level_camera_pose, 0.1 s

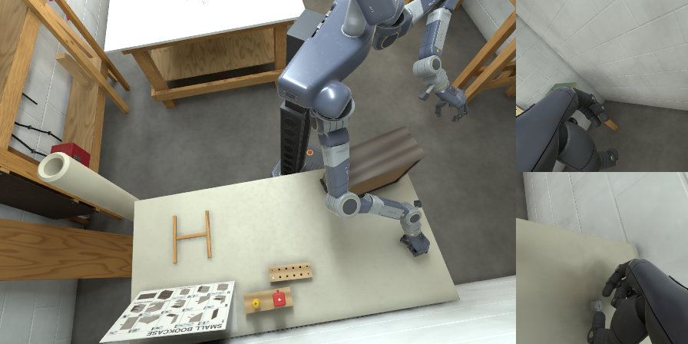R 558 1241 161, -15 97 -21, 80 0 -59, 12, tips 17 27 106, 17 66 108, 6 43 74, -10 40 66, -21 39 60. L 683 951 630, 24 96 -15, -81 28 51, 38, tips 15 -20 124, 24 -73 125, 6 -74 125, -10 -40 66, -22 -39 60. Base. Camera 2031, -7 91 40, 100 8 0
R640810290485597479580500441012t500500500i500500500m500500500r500500500l500500500 L671738408524596485419528551038t500500500i500500500m500500500r500500500l500500500 B500500500

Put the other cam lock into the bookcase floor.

R640813290485597479581500441012m500500499 L671738408524596485419528551039t500501500m500499500
